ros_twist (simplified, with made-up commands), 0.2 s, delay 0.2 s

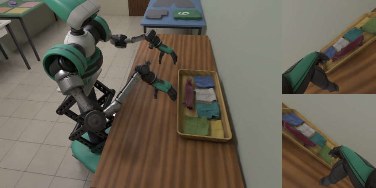R 514 -112 964, 9 0 -100, 100 3 9, 85, tips 15 -4 124, 21 97 125, 4 97 125, -12 97 122, -27 96 106. L 510 244 964, 9 0 -100, -100 4 -9, 86, tips 15 4 124, 21 -97 125, 4 -97 126, -13 -98 122, -27 -96 107. Base. Camera 527 -904 1680, -14 74 -66, 99 15 -3

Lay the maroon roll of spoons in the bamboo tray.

right_twist: {linear: {x: -0.099, y: -0.076, z: 0.021}, angular: {x: 0.01, y: -0.03, z: -0.04}}
right_gripper: {position: 0.094}
right_thumb: {thumb_x: 0.000, thumb_y: -0.010, thumb_z: 0.000}
right_index: {index_x: 0.000, index_y: 0.007, index_z: 0.000}
right_middle: {middle_x: 0.000, middle_y: 0.009, middle_z: 0.000}
right_ring: {ring_x: 0.000, ring_y: 0.006, ring_z: 0.000}
right_little: {little_x: 0.001, little_y: 0.006, little_z: -0.001}
left_twist: {linear: {x: -0.101, y: -0.003, z: 0.021}, angular: {x: 0.00, y: -0.02, z: 0.00}}
left_gripper: {position: 0.094}
left_thumb: {thumb_x: 0.000, thumb_y: 0.007, thumb_z: 0.000}
left_index: {index_x: 0.000, index_y: -0.009, index_z: 0.000}
left_middle: {middle_x: 0.000, middle_y: -0.008, middle_z: 0.000}
left_ring: {ring_x: 0.000, ring_y: -0.007, ring_z: 0.000}
left_little: {little_x: -0.002, little_y: -0.003, little_z: -0.005}
cmd_vel: {linear: {x: 0.000, y: 0.000}, angular: {z: 0.00}}
